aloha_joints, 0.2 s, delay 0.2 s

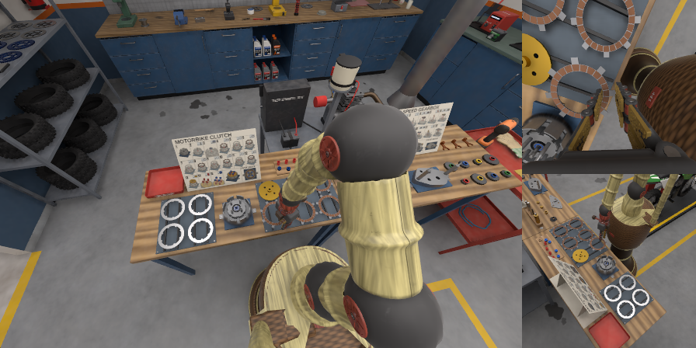R joints -3 -7 49 125 -1 13 -110, 326 13 69, 1 0 -100, -92 -40 -1, 25. Torso joints 321. Base. Camera 45 177 926, 55 -11 -83, -20 -98 0
[-0.045, -0.129, 0.856, 2.175, -0.011, 0.227, -1.927, 0.19, 0.321, 0.000, 0.000, 0.000]

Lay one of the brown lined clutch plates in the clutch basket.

[-0.242, -0.199, 0.714, 2.176, -0.003, 0.445, -1.568, 0.15, 0.321, 0.000, 0.000, 0.000]
